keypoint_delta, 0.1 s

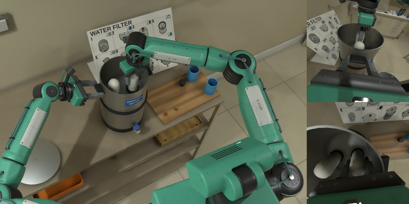R 31 1129 837, 0 100 0, 82 0 57, 44. L -108 1099 757, 76 46 45, 51 0 -86, 50. Base. Camera 1374, 8 84 54, 100 -10 0

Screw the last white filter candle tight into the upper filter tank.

R499500499500500531502500472 L500500500495500509504500492 B500500500
